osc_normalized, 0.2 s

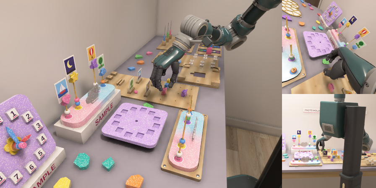R 439 -191 923, 2 6 -100, 99 15 3, 29, tips 15 25 124, 24 69 126, 7 68 125, -10 40 65, -21 39 59. Base. Camera 669 381 1255, -20 -83 -52, -97 23 1

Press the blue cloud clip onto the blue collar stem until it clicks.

[-0.031, -0.180, -0.003, -0.021, 0.001, -0.228, 0.41, 0.000, 0.000, 0.000, 0.000, 0.000, 0.000, 0.000, 0.000, 0.000, 0.000, 0.000, 0.000, 0.000, 0.000, 0.000, 0.000, 0.000, 0.000]
